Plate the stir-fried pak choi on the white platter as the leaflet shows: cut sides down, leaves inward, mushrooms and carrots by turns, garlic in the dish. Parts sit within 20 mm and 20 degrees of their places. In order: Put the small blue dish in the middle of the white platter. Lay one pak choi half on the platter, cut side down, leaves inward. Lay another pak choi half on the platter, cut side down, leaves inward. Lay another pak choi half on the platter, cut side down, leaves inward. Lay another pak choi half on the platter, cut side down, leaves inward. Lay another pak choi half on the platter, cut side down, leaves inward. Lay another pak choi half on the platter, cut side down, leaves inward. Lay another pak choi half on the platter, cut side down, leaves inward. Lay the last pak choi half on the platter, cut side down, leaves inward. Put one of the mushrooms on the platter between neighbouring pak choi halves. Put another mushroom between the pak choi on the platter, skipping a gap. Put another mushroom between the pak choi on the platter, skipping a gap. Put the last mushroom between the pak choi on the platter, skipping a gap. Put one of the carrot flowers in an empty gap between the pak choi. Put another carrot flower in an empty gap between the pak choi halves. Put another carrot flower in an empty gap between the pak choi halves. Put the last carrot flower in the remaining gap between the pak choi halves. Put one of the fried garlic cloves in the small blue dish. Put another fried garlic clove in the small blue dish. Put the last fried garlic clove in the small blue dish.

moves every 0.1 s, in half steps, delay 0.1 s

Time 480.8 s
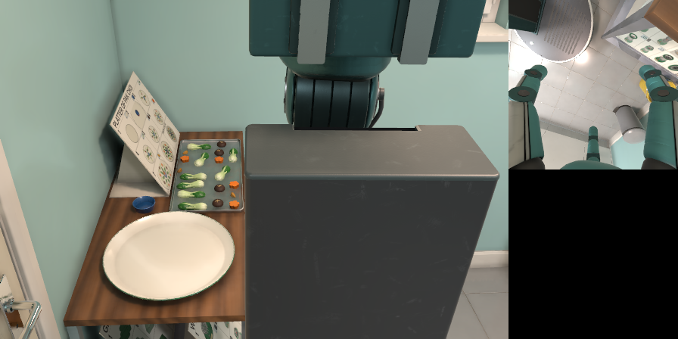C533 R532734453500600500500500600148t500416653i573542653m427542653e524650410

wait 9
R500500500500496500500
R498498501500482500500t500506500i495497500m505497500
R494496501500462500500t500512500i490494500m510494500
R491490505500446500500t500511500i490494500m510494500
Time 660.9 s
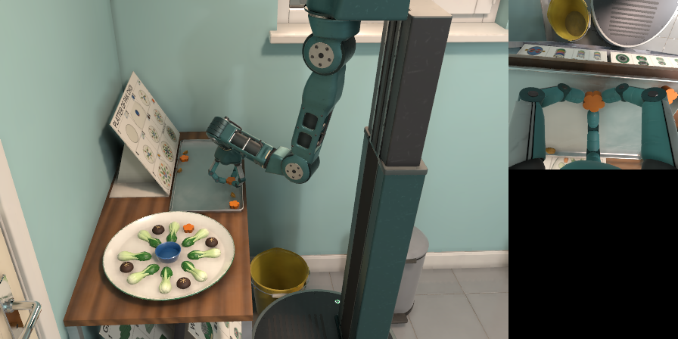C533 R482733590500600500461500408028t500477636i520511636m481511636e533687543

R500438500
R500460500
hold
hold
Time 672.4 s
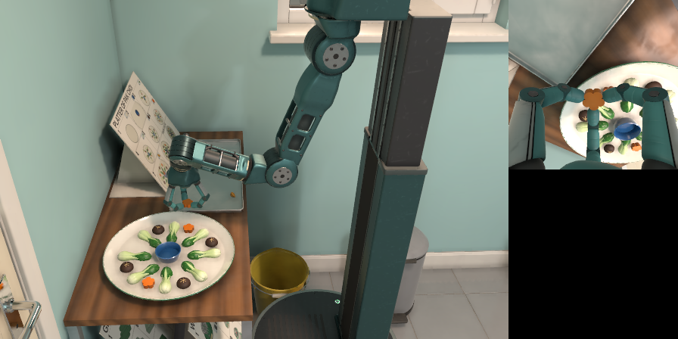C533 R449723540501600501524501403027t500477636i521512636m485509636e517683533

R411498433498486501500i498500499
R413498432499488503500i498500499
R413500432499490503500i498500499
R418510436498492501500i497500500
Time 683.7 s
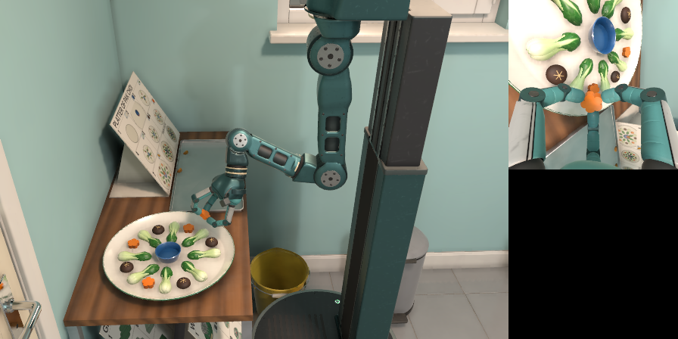C533 R465720524439579491438459567028t500477636i519511636m481511636e552688537

R507506420467540454500
R508506422478542453500
R508506424486544451500
R505514428497544451500i499498499m501498499
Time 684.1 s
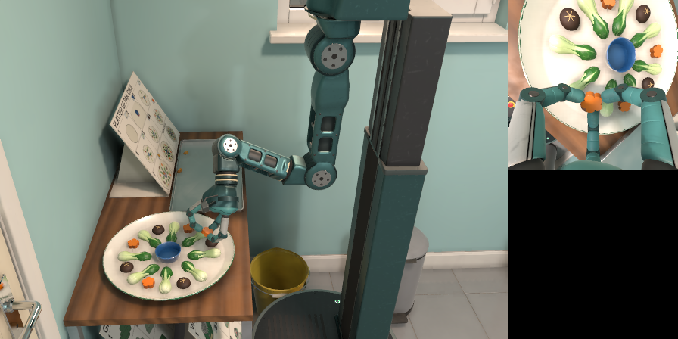C533 R468722508464593488455494589028t500477636i519511636m481511636e543688537

R505528435507542452500i499498499m501498499
R505546456509528463500i499498499m501498499
R502554478508514477500i500498499m501498499
R501546493505506488500i500498499m501498499
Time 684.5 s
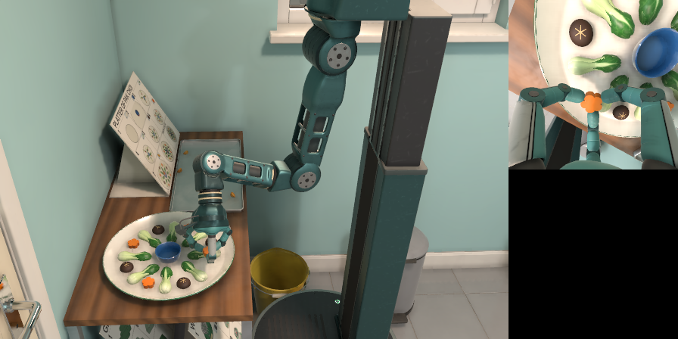C533 R471729495495600498482501598028t500477636i519511636m481511636e532687533

R499532498i500498500m501498500
R500518500i500498500m501498499
R500510500t500501499i500499500m501499499
Rm500499500
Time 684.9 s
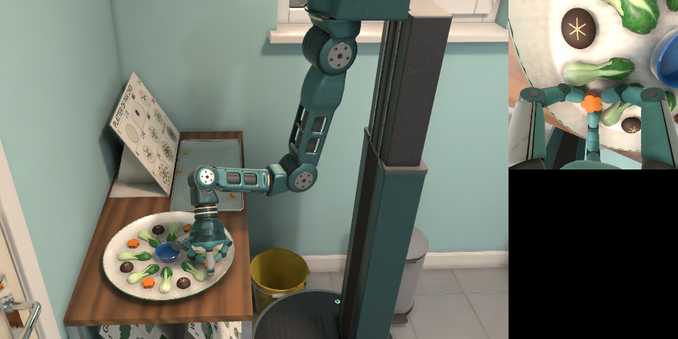C533 R471736494500600500485500599028t500477636i519511636m481511636e530687532

R500502500t500499500i500500499
Rt500498500i501501500m499501500
Rt500498500i502501500m498501500
Rt500497500i503502500m497502500
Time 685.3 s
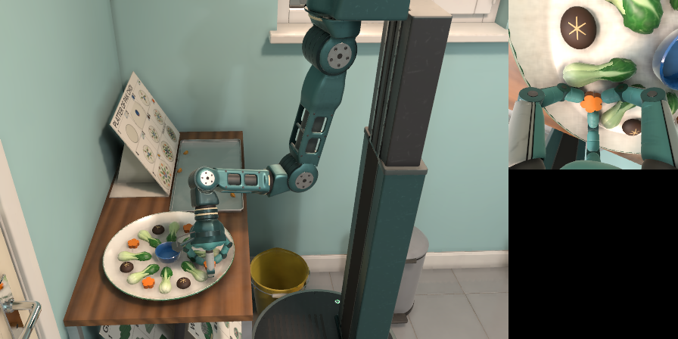C533 R471737494500600500485500599029t500476636i519511636m480511637e530687532

hold
Ri502501500
Rm499501500
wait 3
Ri501500500
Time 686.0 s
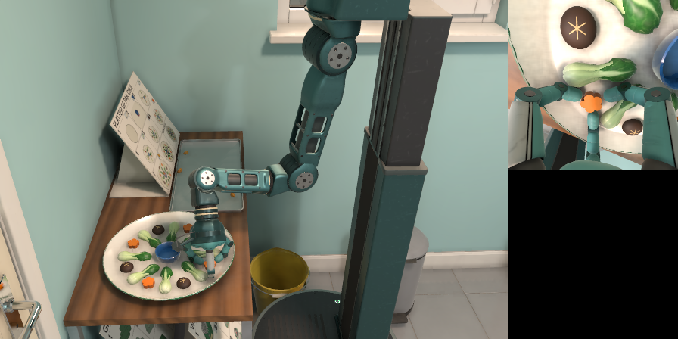C533 R471737494500600500484500599037t500473636i523513636m477513637e530687532

hold
R499498498
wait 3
R500492500
R500480500
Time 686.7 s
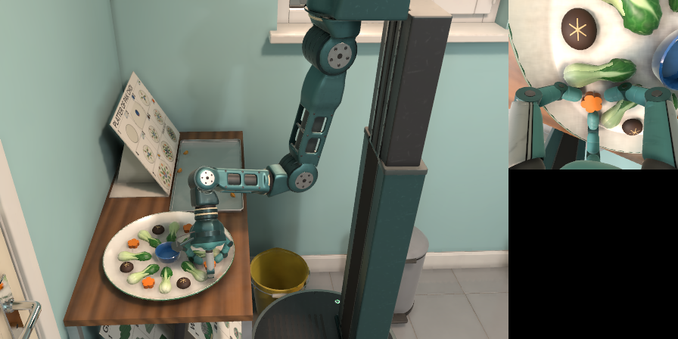C533 R471737494500600500484500599037t500473636i523513636m477513637e530687532

R500464500
R500450500
R500440500
R500442500
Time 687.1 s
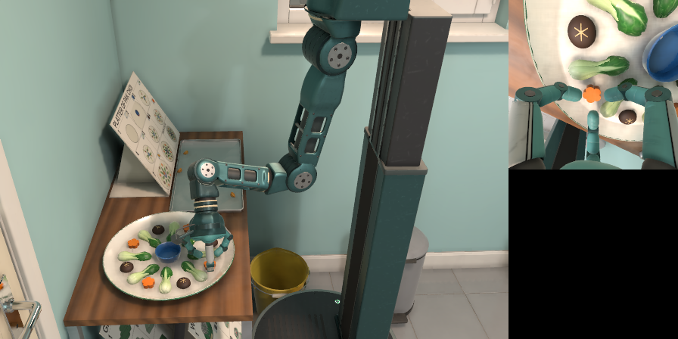C533 R471729494500600500484500599037t500473636i523513636m477513637e529686532

R500464500
R500488500
hold
R500500500
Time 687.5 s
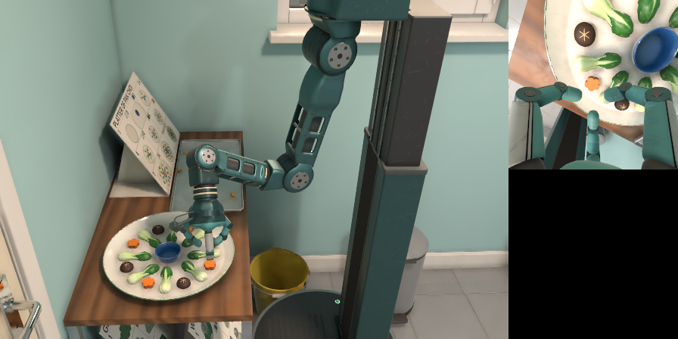C533 R471721494500600500484500599037t500473636i523513636m477513637e527686531

Ri500500501
Rt500494506i506503506m494503506
Rt500478515i521512516m479512515
Rt500460516i534519516m466520516
Rt500452510i539523510m461523510
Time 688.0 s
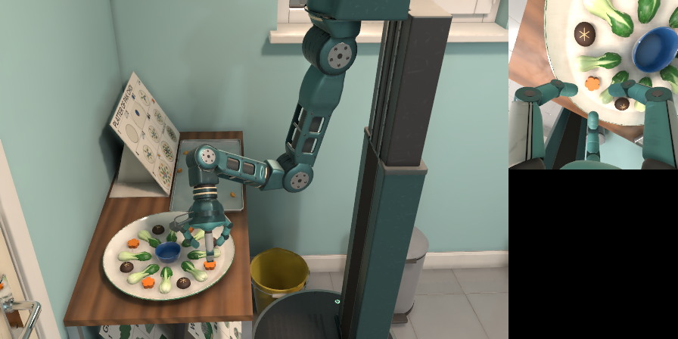C533 R471721494500600500484500599065t500459648i535520648m465520648e527686531

Rt500466502
Rt500481498i518511498m482510498
hold
hold
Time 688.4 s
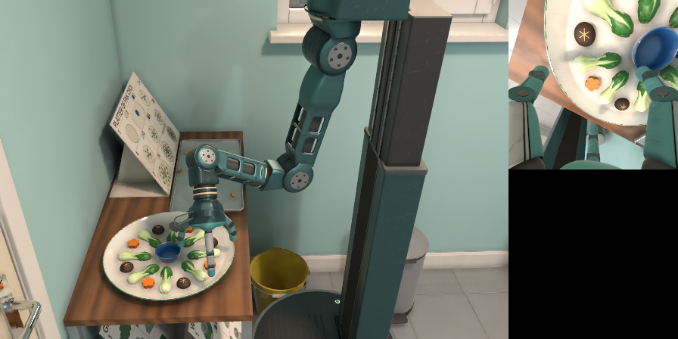C533 R471721494500600500484500599147t500417653i570540653m430540653e527686531

hold
hold
R494496531494498510500t500506500i497499500m503499500
R487490562491496524500t500512500i492496500m507496500
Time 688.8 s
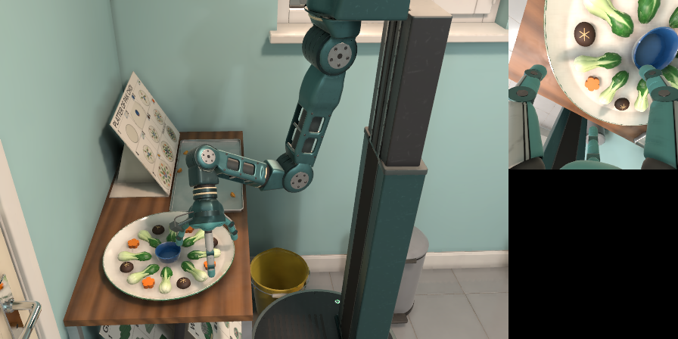C533 R471721494499600499484500599148t500415652i573542652m428542652e527686531

R484482585487492542500t500512500i490494500m510494500
R484478594489488557500t500510500i490494500m510494500
R485474591496484566500t500506500i490494500m510494500
R486474584506482568500t500505500i490494500m510494500
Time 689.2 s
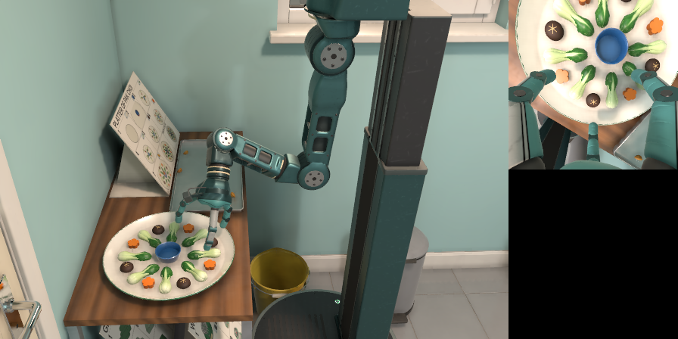C533 R466717512466593489477503597124t500430653i561535653m439535653e540688537

R486474577519482565500t500505500i490494500m510494500
R485474575528482562500t500506500i490494500m510494500
R482476574539484556500t500507500i490494500m510494500
R482478574549484550500t500508500i490494500m510494500
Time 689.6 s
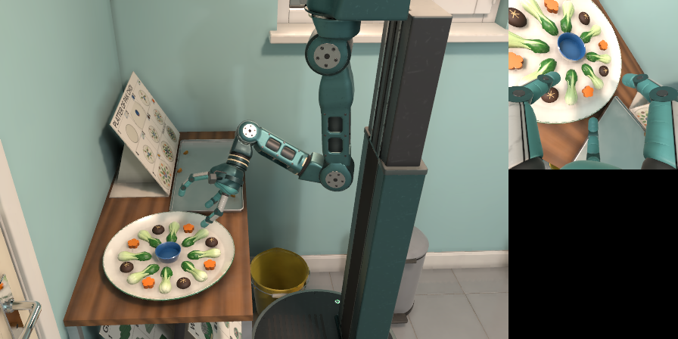C533 R462710529428569493468476591101t500437653i549528653m451528653e557687534

R482480574557486539500t500508500i490494500m510494500
R482484574564486528500t500509500i490494500m510494500
R482490570568486514500t500509500i490494500m510494500
R481494568568488503500t500509500i489494500m511494500
